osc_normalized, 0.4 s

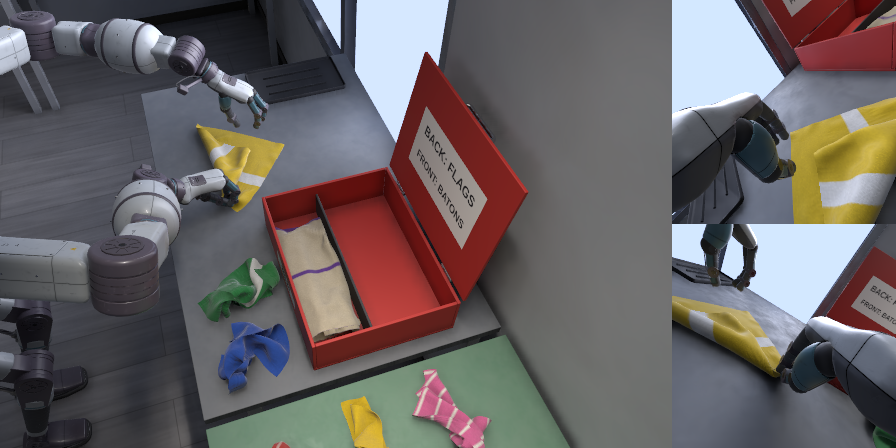R 739 59 29, 33 12 -94, 94 10 34, 0, tips 17 57 150, 29 65 154, 6 66 153. L 861 288 87, 12 -6 -99, -90 41 -13, 40, tips 21 -28 153, 30 -88 155, 6 -88 154. Base. Camera 691 -1050 1254, 20 59 -78, 95 -32 0

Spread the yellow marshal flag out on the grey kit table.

[0.000, 0.000, 0.000, 0.000, 0.000, 0.000, 1.00, 0.000, 0.000, 0.000, 0.000, 0.000, 0.000, 0.000, 0.000, 0.000, 0.189, -0.172, -0.053, 0.041, 0.070, -0.142, 0.33, 0.000, 0.000, 0.000, 0.000, 0.000, 0.000, 0.000, 0.000, 0.000, 0.000, 0.000, 0.000]
